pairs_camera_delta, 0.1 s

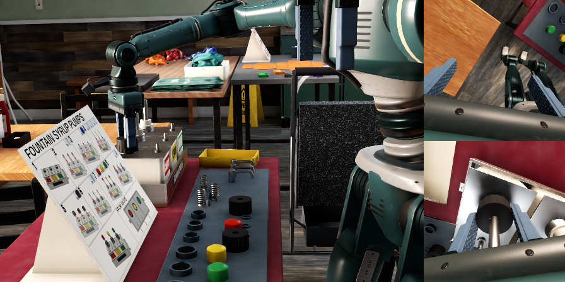R -206 -2 1592, 3 97 23, -47 -19 86, 51. L 144 -110 840, 3 97 23, -26 -21 94, 110. Base. Camera 499, -3 -97 -23

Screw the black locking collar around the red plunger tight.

R: position x=+1 y=+0 z=+0 rotation rx=+0.9 ry=+28.2 rz=+6.6 grip=-6 | L: position x=+0 y=+0 z=+0 | base forward=+0 left=+0 turn_left=+0.0
